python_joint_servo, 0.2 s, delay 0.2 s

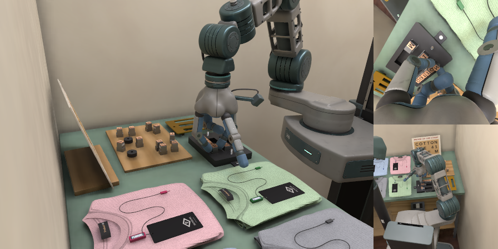R joints 66 -103 28 93 2 62 21, 454 90 41, -3 -4 -100, 97 25 -4, 13, tips 0 -16 157, 126 0 136, 0 16 158, 23 0 98. Torso joints 542. Base. Camera 650 702 353, -18 -91 -37, -98 19 2
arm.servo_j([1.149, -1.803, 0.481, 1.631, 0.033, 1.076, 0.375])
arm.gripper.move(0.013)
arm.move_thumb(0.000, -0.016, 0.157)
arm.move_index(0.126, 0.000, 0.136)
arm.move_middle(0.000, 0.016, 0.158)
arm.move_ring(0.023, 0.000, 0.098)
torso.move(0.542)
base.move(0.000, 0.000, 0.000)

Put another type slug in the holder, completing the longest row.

arm.servo_j([1.154, -1.804, 0.479, 1.634, 0.027, 1.071, 0.377])
arm.gripper.move(0.024)
arm.move_thumb(0.000, -0.025, 0.157)
arm.move_middle(0.000, 0.021, 0.158)
